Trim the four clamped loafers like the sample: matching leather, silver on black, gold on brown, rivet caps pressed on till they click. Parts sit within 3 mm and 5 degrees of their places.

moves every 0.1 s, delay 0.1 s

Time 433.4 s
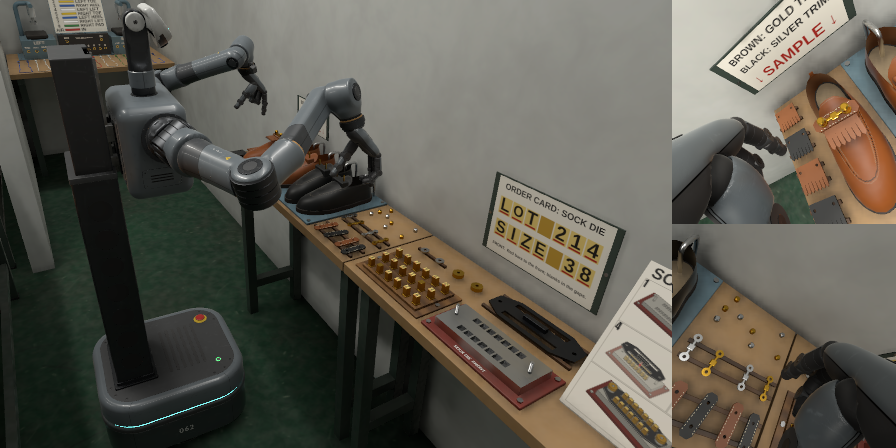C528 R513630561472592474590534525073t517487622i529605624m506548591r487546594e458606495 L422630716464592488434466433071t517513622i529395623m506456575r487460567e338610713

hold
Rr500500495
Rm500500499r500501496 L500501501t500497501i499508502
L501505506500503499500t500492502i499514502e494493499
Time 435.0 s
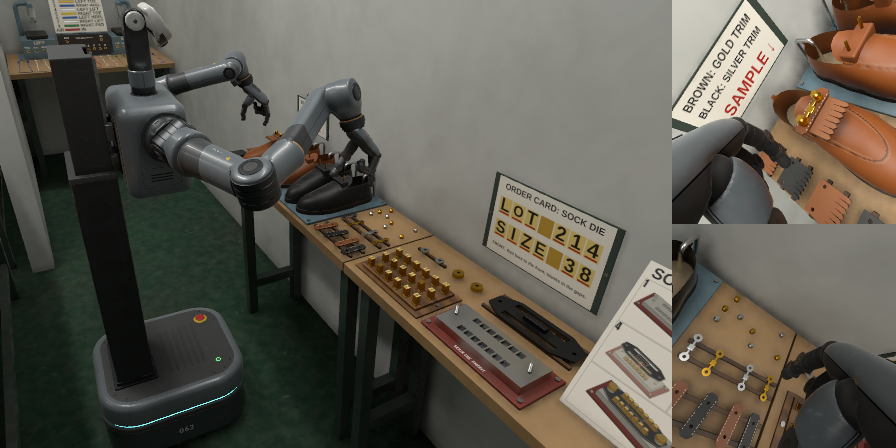C528 R513630561472593474590534525071t517487622i529605623m506544575r487541567e458607495 L424645726478597508403479490045t517495623i527412625m506456575r487460566e326620708

L500512504498518496500
L499513504498518496500
L500512503498518496500
L500513502498518497500
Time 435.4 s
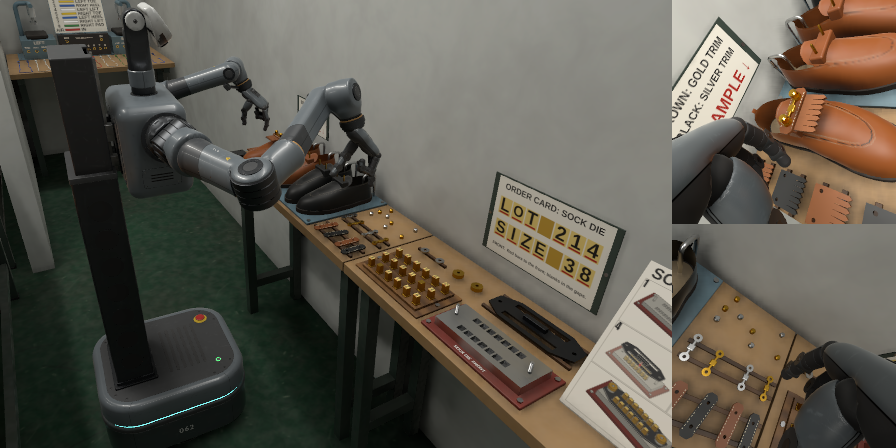C528 R513630561472593474590534525071t517487622i529605623m506544575r487541567e458607495 L424650728487599509403485517045t517496623i527412625m506456575r487460567e326625707

L500513502498518497500
L499513502497518497500
L499513502497518498500
L500514502497518498500
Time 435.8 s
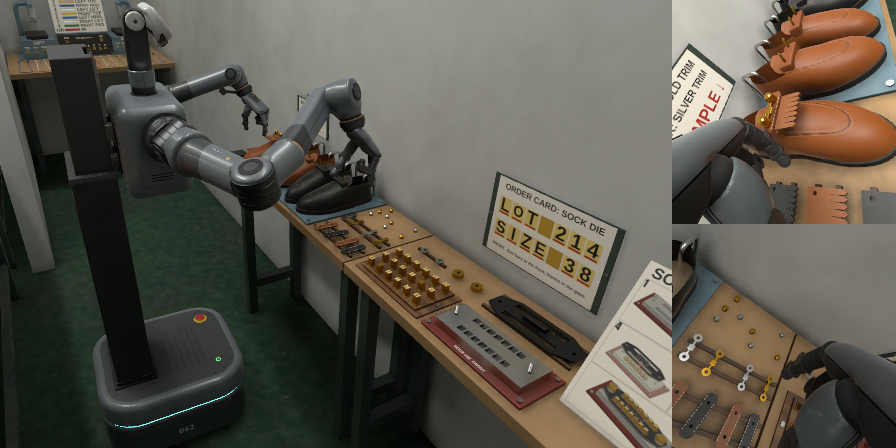C528 R513630561472593474590534526071t517487622i529605623m506544575r487541567e458607495 L424656728494600508410491544045t517496623i527412625m506456575r487460567e328629706

L500515501496517498500
L500516501496517498500
L499516501497518499500
L499516501497516499500
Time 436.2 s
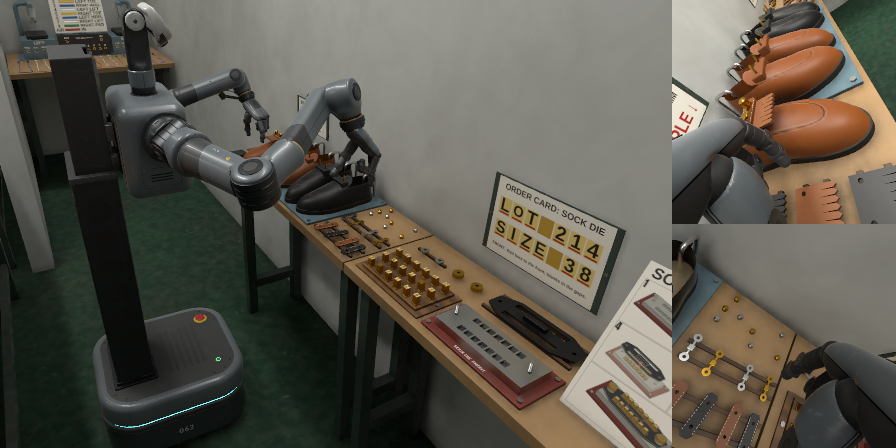C528 R513630561472593474590534526071t517487622i529605623m506544575r487541567e458607495 L425663729499600503425497566045t517496623i527412625m506456575r487460567e333632707

L500514500497513499500
L500508500498508500500
hold
L500500500500500500500
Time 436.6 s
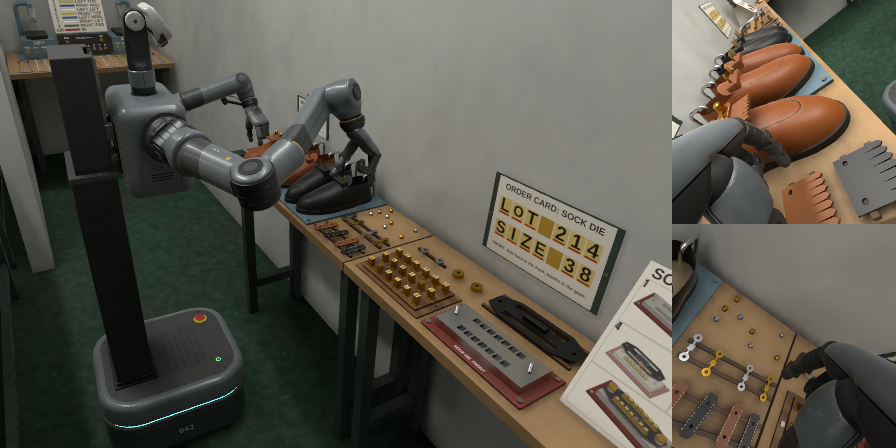C528 R513630561472592474590534525071t517487622i529605623m506544575r487541567e458607495 L425667729500600500437500578045t517496623i527412625m506456575r487460567e337633707

hold
L500501499
L500505499
L500510499
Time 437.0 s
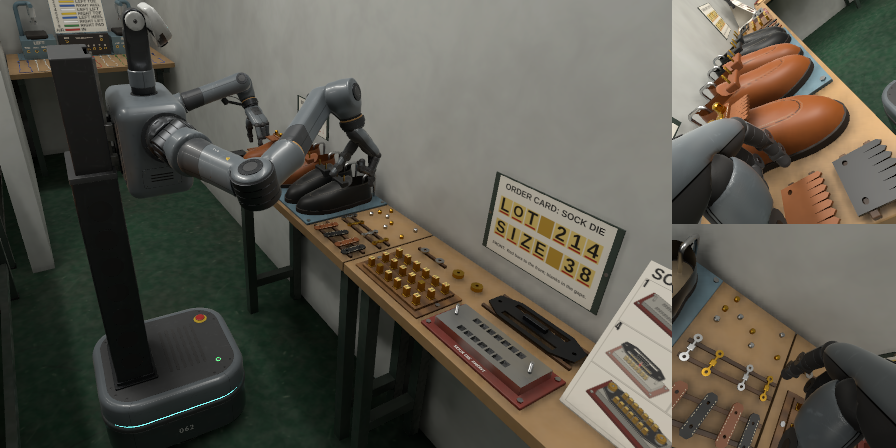C528 R513630561472592474590534525071t517487622i529605623m506544575r487541567e458607495 L425668729500600500437500578045t517496623i527412625m506456575r487460567e336633707

L500513500
L500513500
L500510500
L500506500
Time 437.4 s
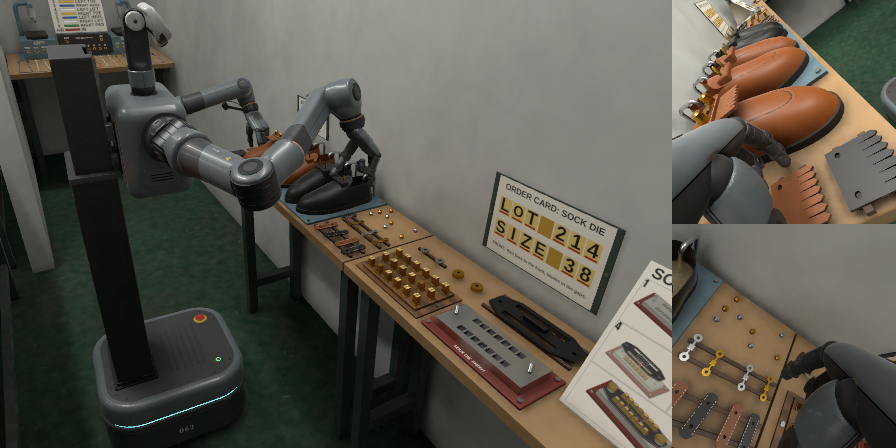C528 R513630561472592474590534525071t517487622i529605623m506544575r487541567e458607495 L425673729500600500437500577045t517496623i527412625m506456575r487460567e336635706

L500503500
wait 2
Lt500498500i500501500
Lt500493500i500505500
hold
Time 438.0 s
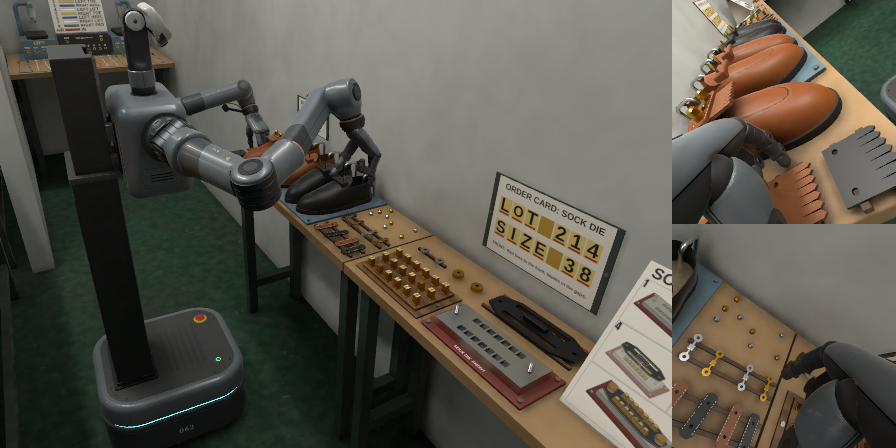C528 R513630561472592474590534525071t517487622i529605623m506544575r487541567e458607495 L425674729500600500437500577044t517495623i527412625m506456575r487460567e336636706

Li500505500
Lt500496500i500505500
Li500505500
Li500505500
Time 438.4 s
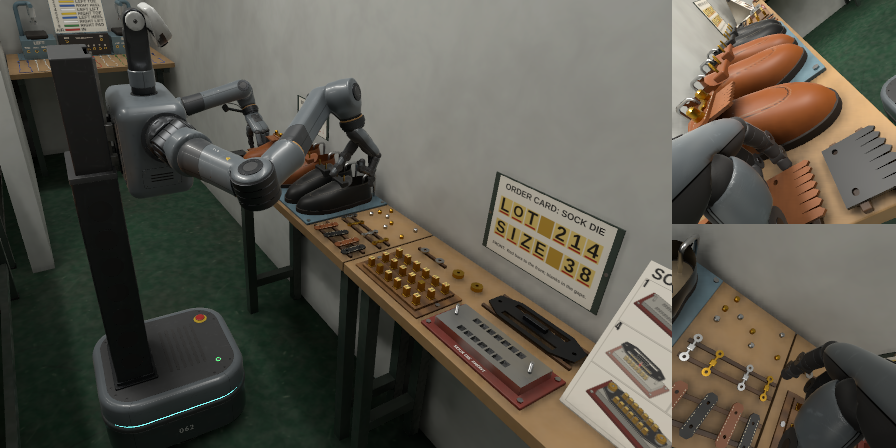C528 R513630561472592474590534525071t517487622i529605623m506544575r487541567e458607495 L425674729500600500437500577035t517489623i527418625m506456575r487460567e336636706

Lt500497500i500505500m500500499
Lt500489500i499511499m500500497r500500497
Lt501481498i498518497
Lt502481498m500500497r500500497
Lt503479497i498521496m500500497r500500497
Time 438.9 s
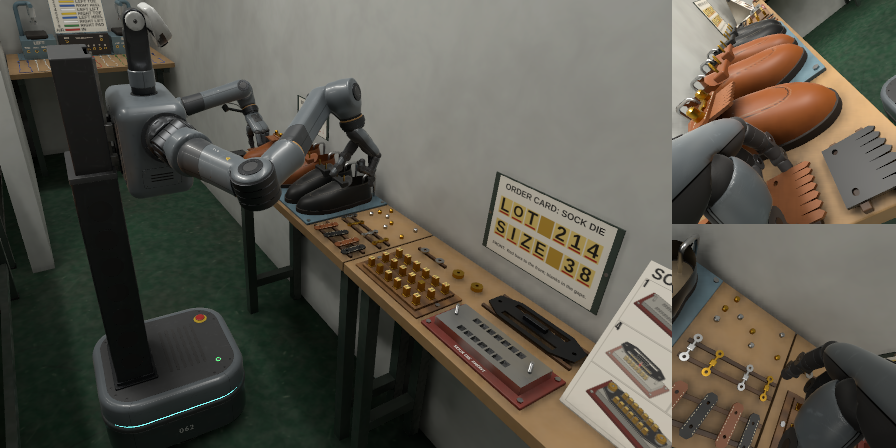C528 R513630561472592474590534525071t517487622i529605623m506544575r487541567e458607495 L425674729500600500437500577032t515487624i526421625m506456572r487460564e336636706

Lm500500497r500500497
Lm500500497r500500497
Lm500500497r500500497
hold
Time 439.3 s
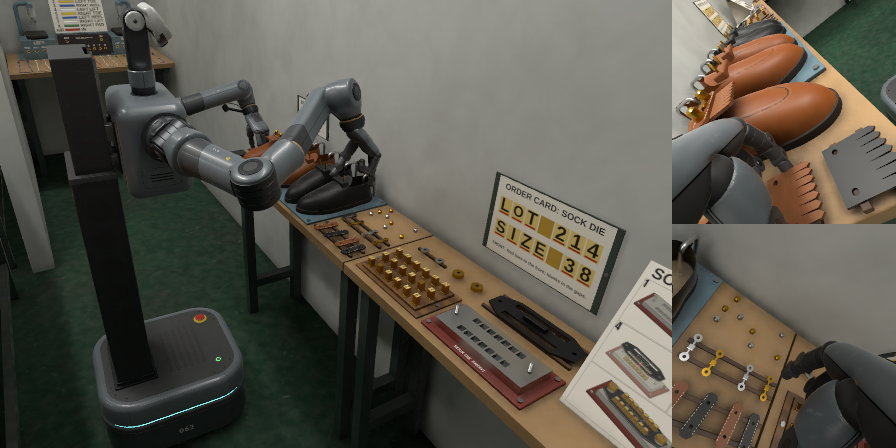C528 R513630561472592474590534525071t517487622i529605623m506544575r487541567e458607495 L425674729500600500437500577032t515487624i526421625m506456569r487460561e336636706

L500495500m500500497r500499498
L500487500
L500476500t504479497m500500497r500499498
L500467499
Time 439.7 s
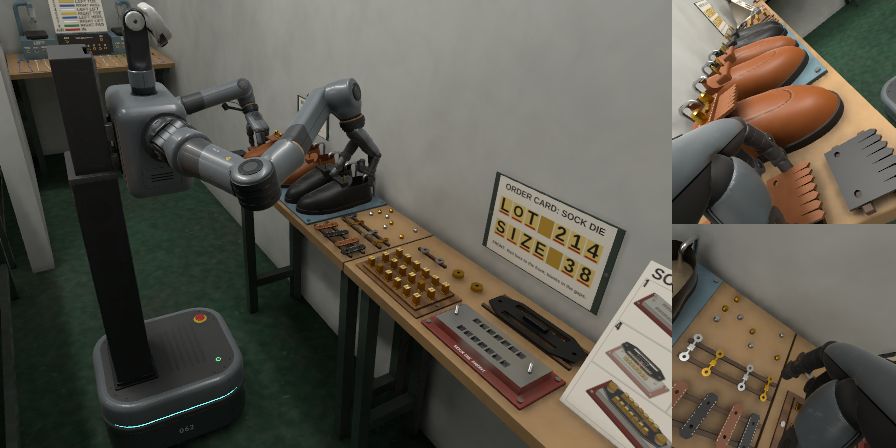C528 R513630561472592474590534525071t517487622i529605623m506544575r487541567e458607495 L425671729500600500437500577032t515487624i526421625m506456565r487459558e336634707

L503460496
L507454492m500499499r500499499
L514454485
L522458478500499500500
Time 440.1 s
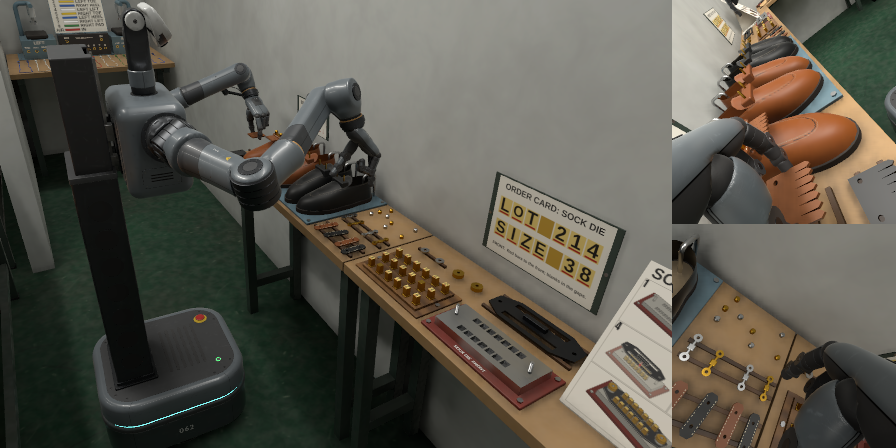C528 R513630561472592474590534525071t517487622i529605623m506544575r487541567e458607495 L427652726500600500437500577032t516487624i526421625m506455563r487458556e339628710

L529467471
L534477466499499500500
L536487462499499499500
L537494461
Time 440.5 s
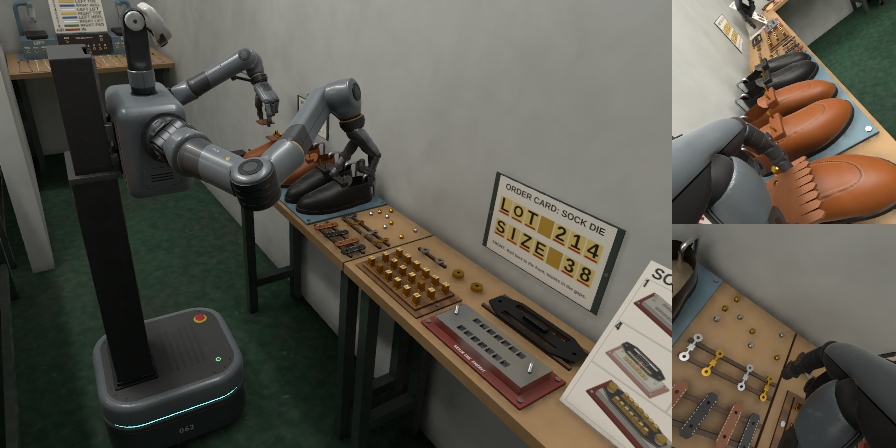C528 R513630561473592474590534525071t517487622i529605623m506544575r487541567e458607495 L440640713500600500436500576032t516487624i526421625m506455563r486457556e350626712

L538499461
L539502461499499499500
L539504460
L538504460500499499500t505479497
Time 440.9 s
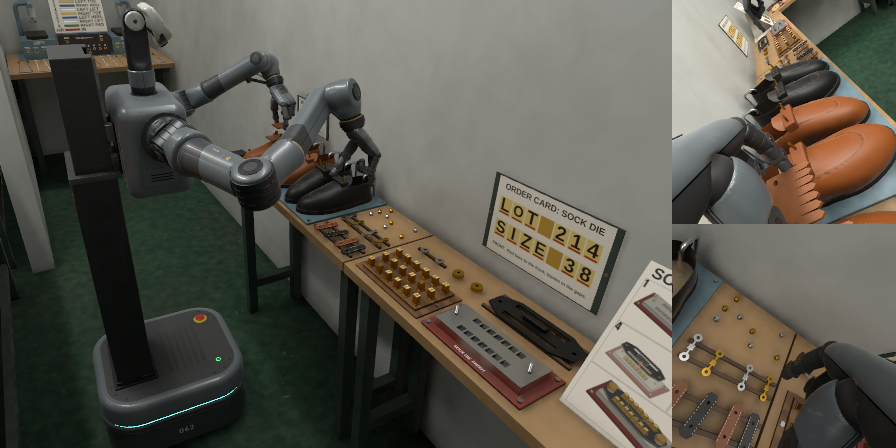C528 R513630561473592474590534525071t517487622i529605623m506544575r487541567e458607495 L455639699500600500435500576032t516487624i526421625m506455563r486457556e361627711

L537504462
L536504463500499499500
L532504467
L527503472
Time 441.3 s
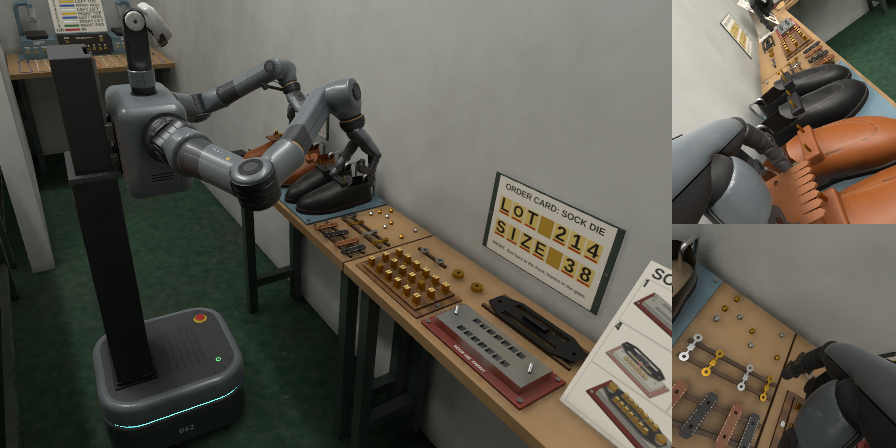C528 R513630561473592474590534525071t517487622i529605623m506544575r487541567e458607495 L471641682500600500434500575033t517487624i526421625m506455563r486457556e376629707

L521503479
L515502485
L509501491
hold
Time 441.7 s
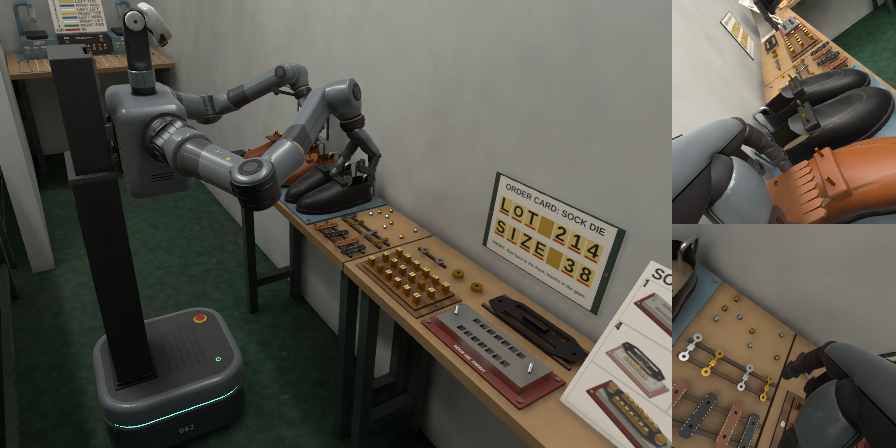C528 R513630561472592474590534525071t517487622i529605623m506544575r487541567e458607495 L481642673500600500434500575033t517487624i526421625m506455563r486457556e386629703

hold
L499500499
L497501495
L493502489
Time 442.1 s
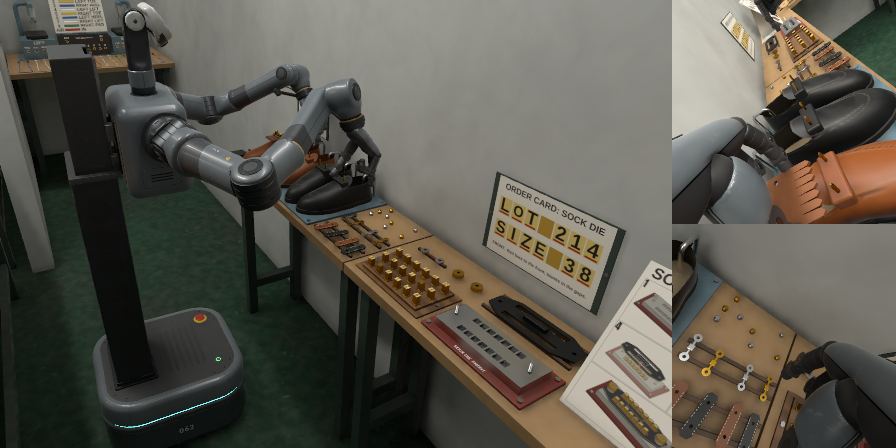C528 R513630561472592474590534525071t517487622i529605623m506544575r487541567e458607495 L481642671501600500434500575033t517487624i526421625m506455563r486457556e386629703

L489502484500501499500
L488503481500502499500
L488503481501502500500
L489504483
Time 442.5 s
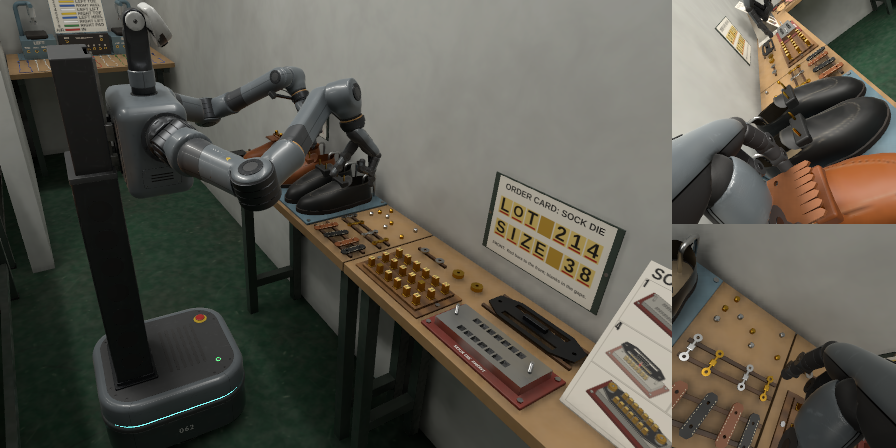C528 R513630561472592474590534525071t517487622i529605623m506544575r487541567e458607495 L477643664502600501435501576033t517487624i526421625m506455563r486457556e383632703

L492506488500501500500
L496508494
L498506498
hold
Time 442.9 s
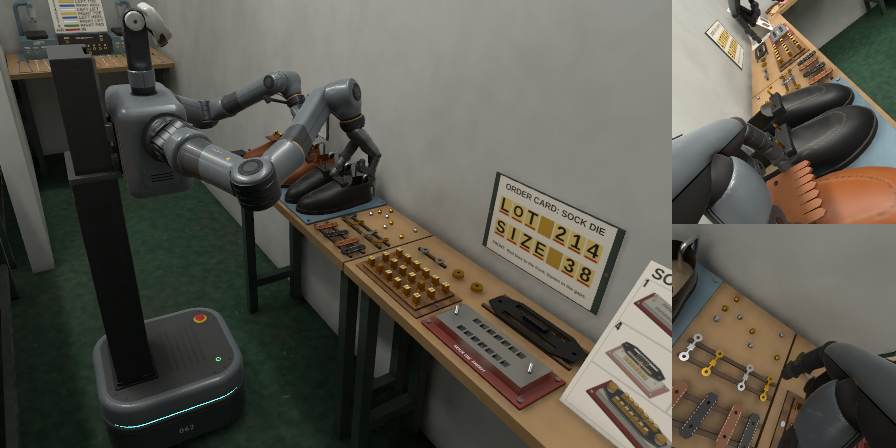C528 R513630561472592474590534525071t517487622i529605623m506544575r487541567e458607495 L474646660502600501436500577033t517487624i526421625m506455563r486457556e382634703

hold
L500500500
hold
L500503500
L500505500
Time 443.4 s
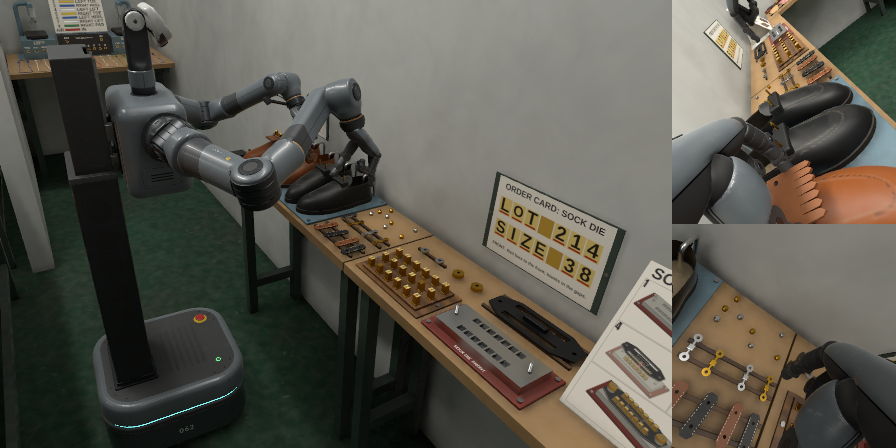C528 R513630561472592474590534526071t517487622i529605623m506544575r487541567e458607495 L474647660502600501436500577033t517487624i526421625m506455563r486457556e382634703

L500506500
L500506500t502479497
L500507500
L500507500
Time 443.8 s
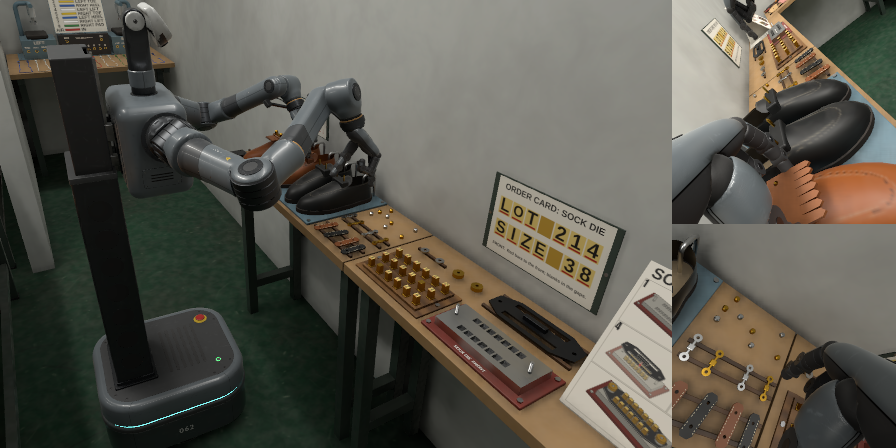C528 R513630561472592474590534525071t517487622i529605623m506544575r487541567e458607495 L474649660502600501436500577033t517487624i526421625m506455563r486457556e381635703

L500506500
L500506501
hold
hold
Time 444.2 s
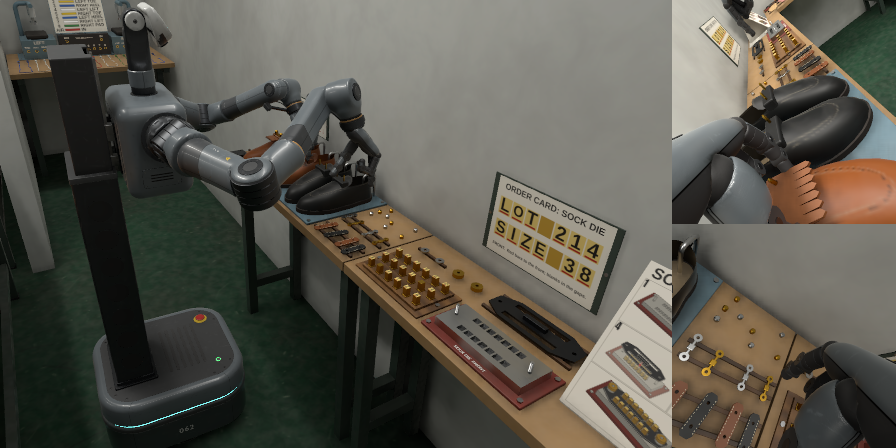C528 R513630561473593474590534525071t517487622i529605623m506544575r487541567e458607495 L474652660502600501436501577033t516487624i526421625m506455563r486457556e380636702

hold
Lt503484498i499516497
Lt501495500i500505500
Lt500501500i500499500
Lt500501500i500499500
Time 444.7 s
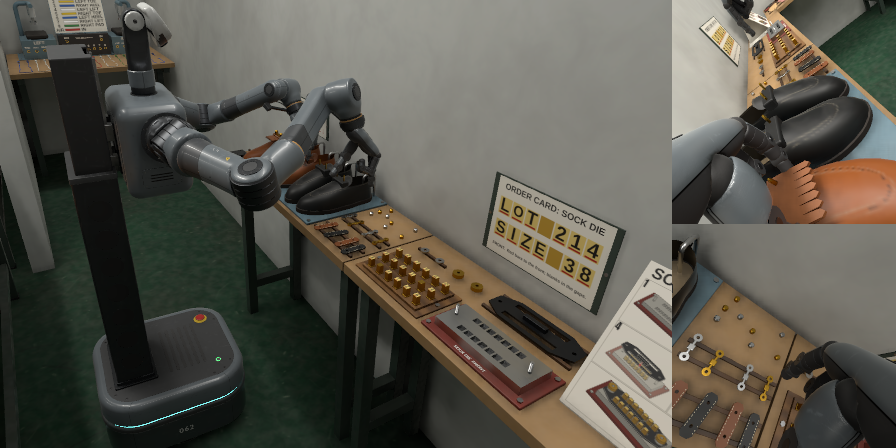C528 R513630561472593474590534525071t517487622i529605623m506544575r487541567e458607495 L474652660502600501436501577034t516488624i527421625m506455563r486457556e380636702

Lt500502500i500498500
Lt500502500i500498500
L500501500t500505500i501495500m500500502r500501502
Lt500508500i501492500m500501506r500501505
Lt501505500i501493500m500500506r500503506
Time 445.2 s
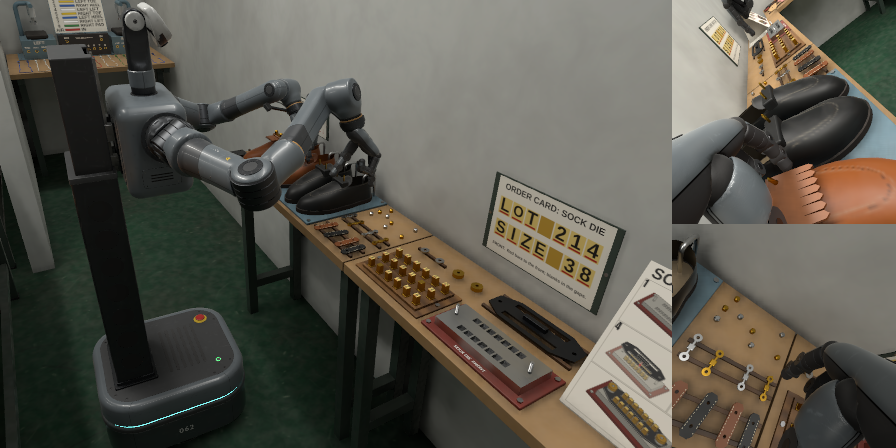C528 R513630561472593474590534525071t517487622i529605623m506544575r487541567e458607495 L474652660502600501436500577039t516491624i527417625m506455563r486458556e380636702

Lt500502500i500497500m500500506r500502506
Li500501500m500500505r500501505
Lm500501505r500499504
hold
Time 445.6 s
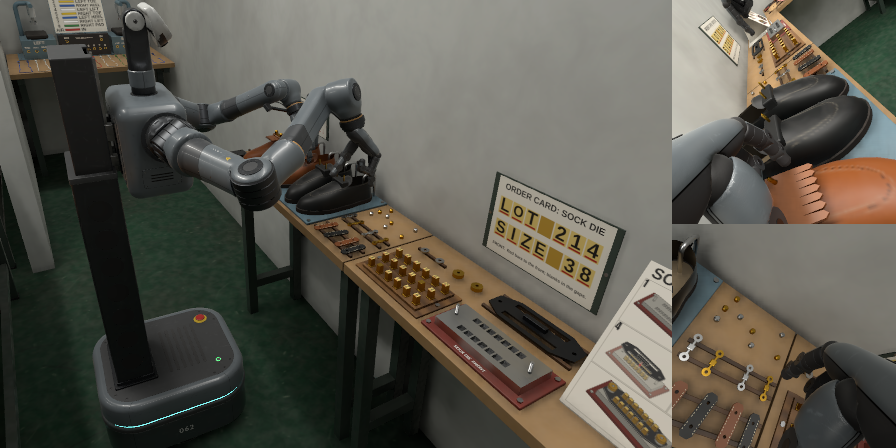C528 R513630561472593474590534525071t517487622i529605623m506544575r487541567e458607495 L474652660502600501436500577046t517496624i527411625m506456572r487460565e380636702

hold
L500499500m500500501r500500501
L500492500
L500483500
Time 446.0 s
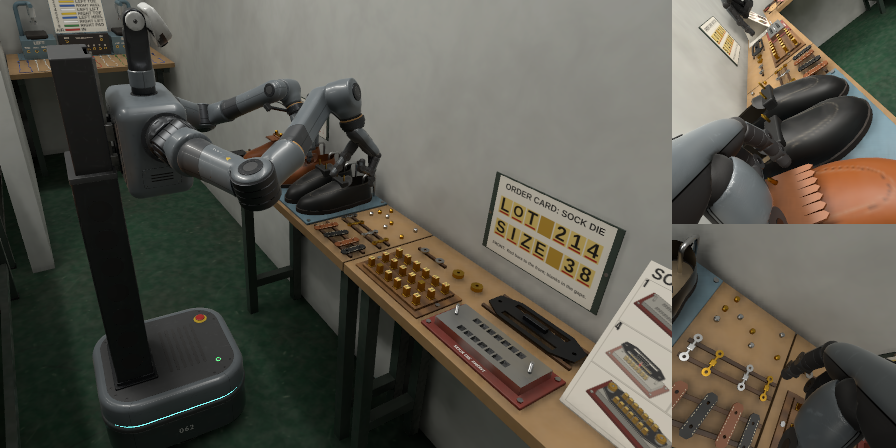C528 R513630561472592474590534525071t517487622i529605623m506544575r487541567e458607495 L474651660502600501436500577045t516496624i527412625m506456575r487459567e381635703

L498474501
L496469504
L488467511e496484510
L478471520
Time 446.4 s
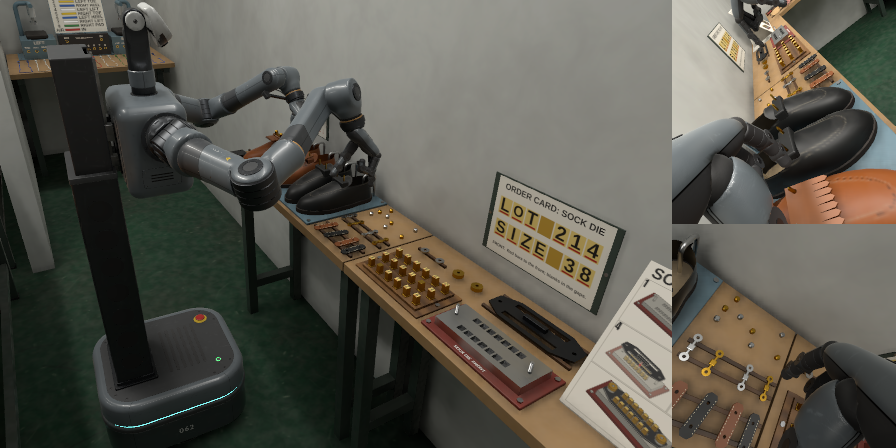C528 R513630561472592474590534525071t517487622i529605623m506544575r487541567e458607495 L472638662502600501436500577045t516496624i527412625m506456575r487460567e381630705

L470486529
L465502534
L463514535
L463519534
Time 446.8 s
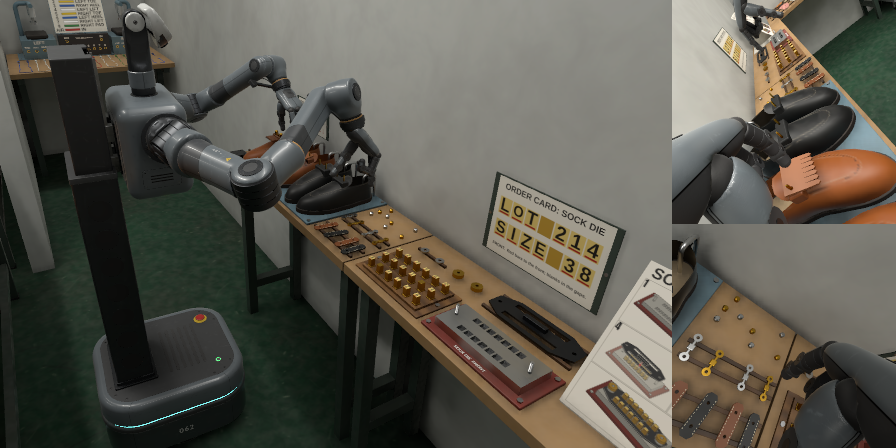C528 R513630561472593474590534525071t517487622i529605623m506544575r487541567e458607495 L460636673502600501436501577045t516496624i527412625m506456575r487460567e371629709

L464520534
L464520535500501502500
L464521534
L464521534
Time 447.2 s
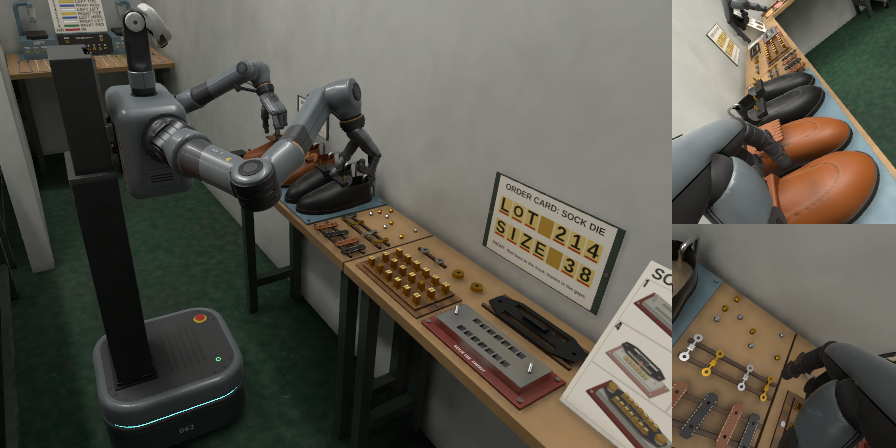C528 R513630561472593474590534526071t517487622i529605623m506544575r487541567e458607495 L442645690501600500437501577045t516496624i527412625m506456575r487460567e347632710

L463520535
L463520535
L463521535
L464521535
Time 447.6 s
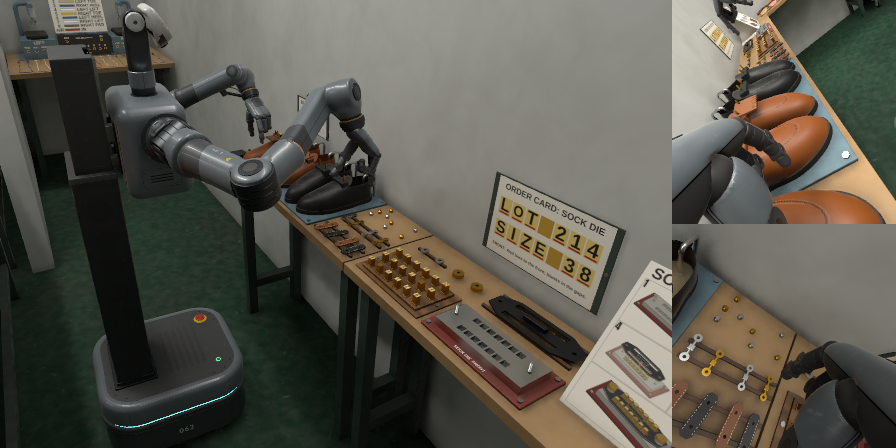C528 R513630561472593474590534526071t517487622i529605623m506544575r487541567e458607495 L428652702502600500437501577045t516496624i527412625m506456575r487460567e334633707

L465520533
L467519531500500502500
L473519526
L479519519
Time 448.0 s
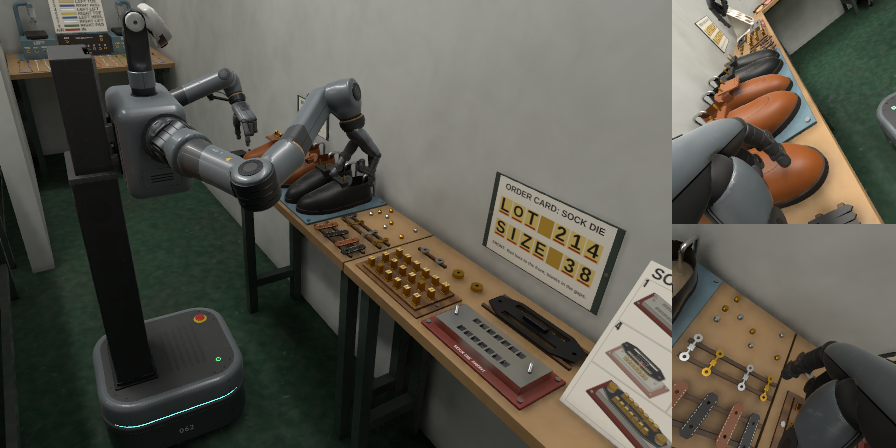C528 R513630561472593474590534526071t517487622i529605623m506544575r487541567e458607495 L414660716501600499437501577045t516496624i527412625m506456575r487460567e324635702

L488518511
L495516505
L499510501
L500503500
